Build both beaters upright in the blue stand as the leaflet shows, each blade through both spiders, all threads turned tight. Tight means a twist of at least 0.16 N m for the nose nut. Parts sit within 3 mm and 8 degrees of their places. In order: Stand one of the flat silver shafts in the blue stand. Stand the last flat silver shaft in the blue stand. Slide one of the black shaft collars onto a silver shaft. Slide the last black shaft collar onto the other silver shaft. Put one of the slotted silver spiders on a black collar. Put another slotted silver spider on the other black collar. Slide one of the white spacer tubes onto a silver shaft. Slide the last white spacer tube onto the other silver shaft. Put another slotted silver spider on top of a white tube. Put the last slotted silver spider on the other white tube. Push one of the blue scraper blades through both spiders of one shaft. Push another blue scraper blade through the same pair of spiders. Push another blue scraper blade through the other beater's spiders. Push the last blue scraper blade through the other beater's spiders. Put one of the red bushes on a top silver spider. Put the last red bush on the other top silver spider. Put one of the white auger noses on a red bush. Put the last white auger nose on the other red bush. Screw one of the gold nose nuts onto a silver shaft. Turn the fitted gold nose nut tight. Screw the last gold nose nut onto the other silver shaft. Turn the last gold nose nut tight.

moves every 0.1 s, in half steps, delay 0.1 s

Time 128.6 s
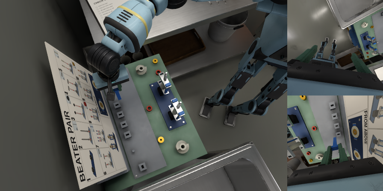C570 R468658314500600495407498464021e518596375 L617591275500600500406500534110e686565257

R587442541
R591450542502498498500
R595462544502496498500
R597472546502496498500
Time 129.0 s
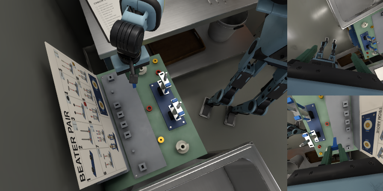C570 R486645323499600496408498462021e520591394 L617591275500600500406500534110e686565257

R595486548504496498500
R591498544
R571506535502498498500
R546506523
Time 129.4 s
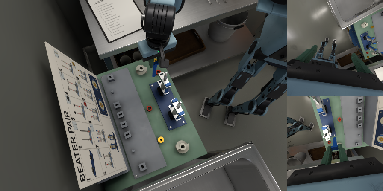C570 R507641333499600498409499460021e526589408 L617591275500600500406500534110e686565257

R522506510
hold
hold
R500500500
